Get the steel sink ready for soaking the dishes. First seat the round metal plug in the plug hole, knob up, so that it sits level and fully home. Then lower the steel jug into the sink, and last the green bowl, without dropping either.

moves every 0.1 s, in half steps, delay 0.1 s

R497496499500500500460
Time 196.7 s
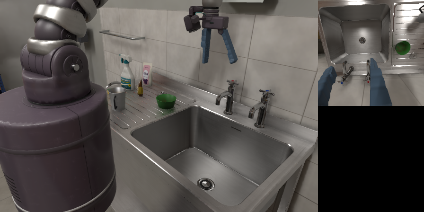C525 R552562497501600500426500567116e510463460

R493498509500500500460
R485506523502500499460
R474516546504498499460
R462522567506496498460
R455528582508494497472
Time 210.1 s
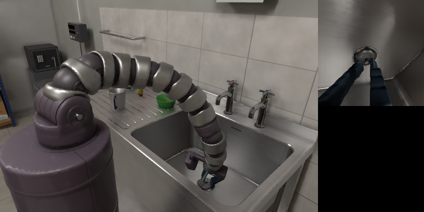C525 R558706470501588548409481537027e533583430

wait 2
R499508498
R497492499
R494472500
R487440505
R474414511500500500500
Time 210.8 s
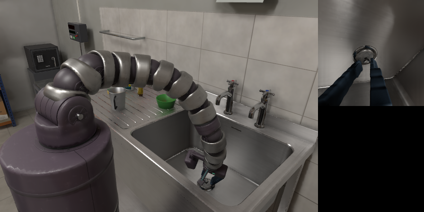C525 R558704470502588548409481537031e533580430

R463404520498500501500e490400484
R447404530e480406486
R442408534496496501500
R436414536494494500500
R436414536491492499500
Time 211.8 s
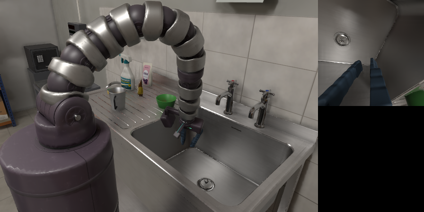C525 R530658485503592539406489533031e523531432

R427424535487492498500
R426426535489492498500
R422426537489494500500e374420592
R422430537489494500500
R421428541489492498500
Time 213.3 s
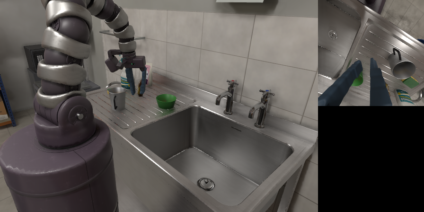C525 R465607519508599509402507517031e430495471

R408476550492494501500
R406488553492494501500e498500541
R405500554492496503500e507508555
R412516555496498501500e501528557
R422520549499498503500
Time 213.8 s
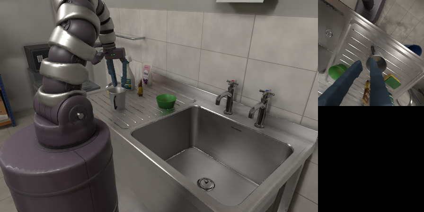C525 R439603532510599500401510511031e425498481

R439520537
R459516523
R478508510
hold
hold
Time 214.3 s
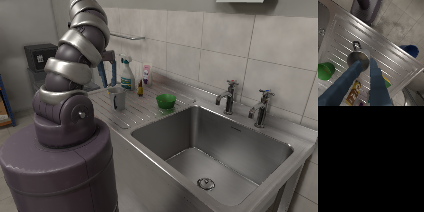C525 R425609542510600499401510511031e426506489

hold
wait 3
R501496496
hold
R501496496499500498500
hold
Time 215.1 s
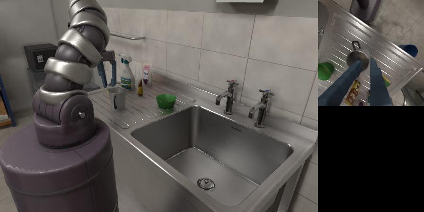C525 R425608542509600500401509511031e426506489

hold
R501512497
R503528497
R503538497
R505538496
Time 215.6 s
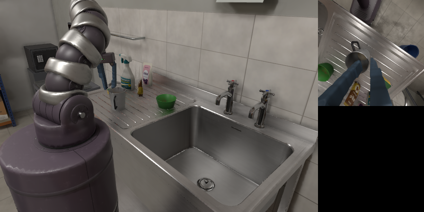C525 R425612542510599499401510510031e426508490

R507536495501498502500
R509530497
R509526497
R507520495
R505510496
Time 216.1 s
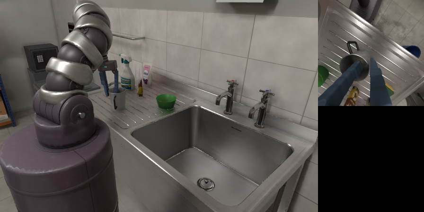C525 R427622542509600499401509510031e427514492

R503500497
hold
hold
R501496497500500500469
hold
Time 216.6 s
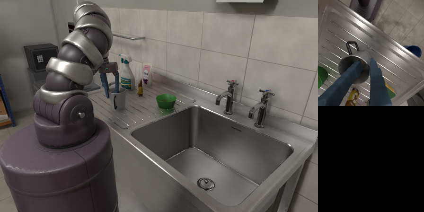C525 R428624541509600499401509510031e428515492

hold
R499496496
hold
hold
hold
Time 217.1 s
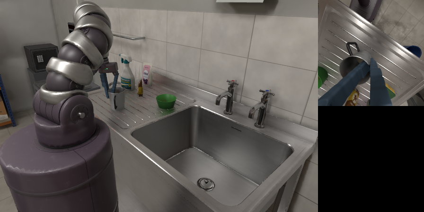C525 R428624541509600499401509510005e428515492

hold
R501480497
R502464495
R515456484502502499500
R531458468
R550458450499504498500
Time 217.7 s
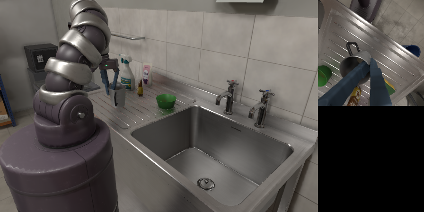C525 R430617540509600500401509511005e427511489

R567464433497506499500
R575470424497510499500
R578474421497514497500
R578480423496516495500
R580486420495518498500
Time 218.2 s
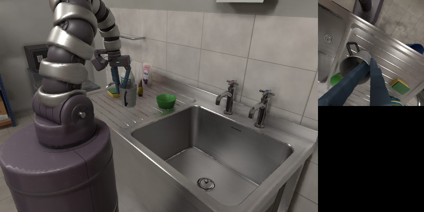C525 R449610522508600500402508520005e426497478

R580490422497518497500
R583492423499518496500
R581500424497518497500
R581508424497518497500
R581520430497518497500
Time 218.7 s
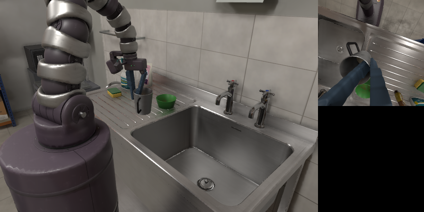C525 R472609502507600498407508536005e436490471

R577534430497518497500
R575548437499518496500e560528502
R570560441499518498500e563540505
R566572446499518498500e571548508
R559578451499518498500e576554511
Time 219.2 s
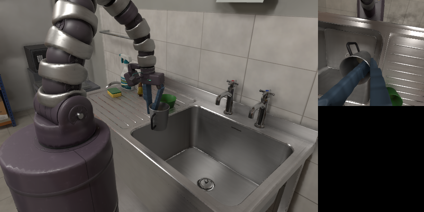C525 R492622485507600496415508551005e455494469

R557580458499518496500e576558511
R551584460499518496500e578564510
R551586465501518497500e577572506
R548590463501518497500
R548588468501518497500
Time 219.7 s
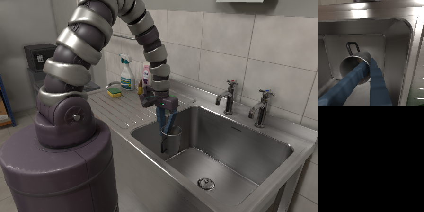C525 R507646474506600494425509565005e477511471

R545592467501516497500
R546592468501516497500
R542594468501514497500
R540596470501510497500
R539594478501506497500
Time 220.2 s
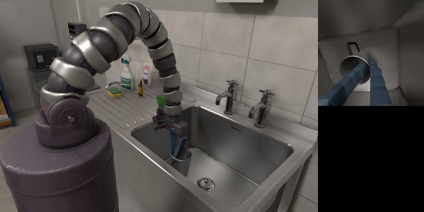C525 R519671465505600492435509575005e497533469

R525584482
R518570491504502499500
R505552496
R499536503
R497526503
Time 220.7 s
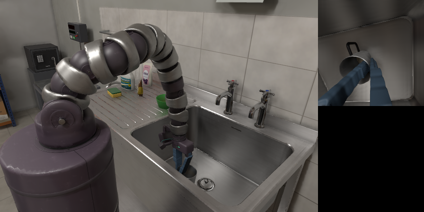C525 R525691461505600492437509577005e506554463

R498520501
R498510501
hold
R498504501502500499500
hold
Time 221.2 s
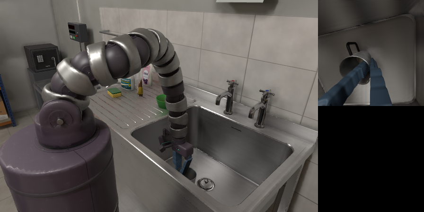C525 R525694462506600492437509577005e508558462

R498504501502500499528
hold
hold
R496498499
hold
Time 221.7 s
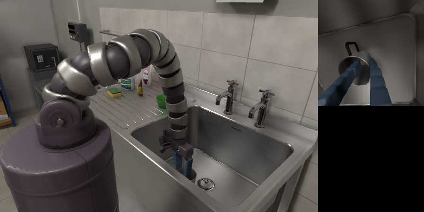C525 R525695462506600493437509577034e508559462

hold
R497494499
R496478501
R491460505
R487434511
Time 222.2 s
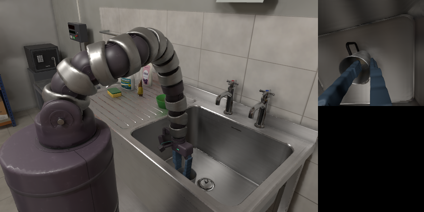C525 R524692463506600493437509577034e507557462

R485412518500498500500e449424525
R479404529497492499500e437420531
R474402535497486497500e432422535
R471402544497478497500e424426532
R470406547497472497500e418432526
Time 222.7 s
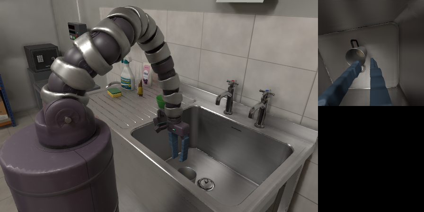C525 R520669470509599494432510572034e493537470

R472406551496468495500
R472412553494468496500
R471414555494468496500
R472416559496468495500
R469420562496468495500
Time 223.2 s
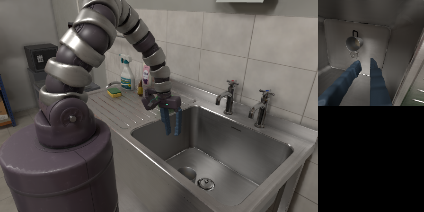C525 R512645485516599495414516548034e471520476

R469424567496468495500
R468426571496468495500e452462509
R469430573496466495500
R465436581496466495500
R469444586498468494500
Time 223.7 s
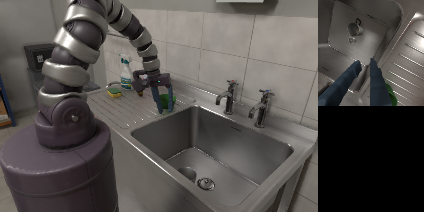C525 R502625505522597497404523519034e454509477

R471460591499474496500e500488519
R473474597499480498500e524500532
R475492601500488500500e538518541
R478502604503494501500e546532549
R480514599e541542553
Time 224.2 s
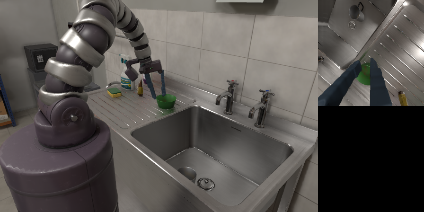C525 R494619530526597499403526500034e455508484

R484520586e532550559
R492520565e521546546
R497514544504500499500e511538526
R500504519
hold
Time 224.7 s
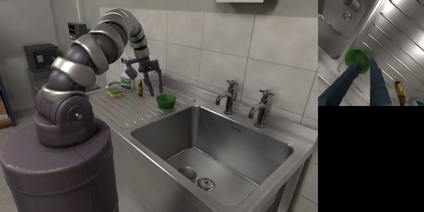C525 R490623549525597499403525500034e462520497

hold
hold
hold
hold
R503512497
R506526498500498500500
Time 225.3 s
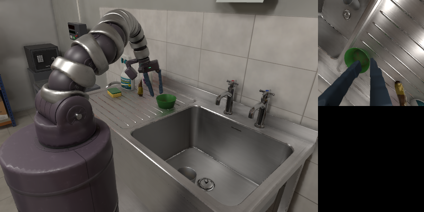C525 R491624549526597500403526500034e462521497

R508534499
R510534498
R512530498
R511526496
R511520496
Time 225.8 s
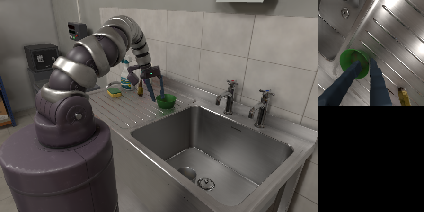C525 R493633550526597500403526500034e465528499

R512516498
R506508500
hold
hold
hold
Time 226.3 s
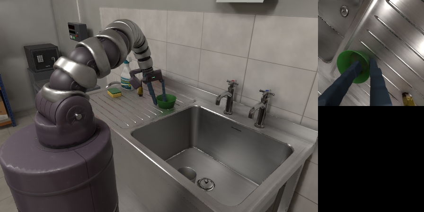C525 R495637550526597500403526500034e467531499

R501496496502500499466
hold
hold
R499496498
hold
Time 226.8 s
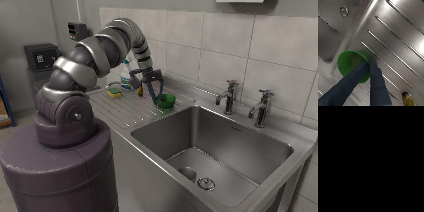C525 R495637549526597501403526500005e466531499

hold
hold
hold
R499478498
R502460495
R512446481
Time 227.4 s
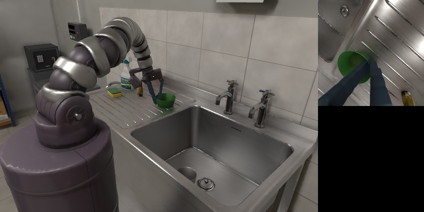C525 R495634550526597501403526500004e466530498

R524444461498498501500
R540444439498494501500
R550456420498492501500
R555472412498490501500
R555490412498488501500
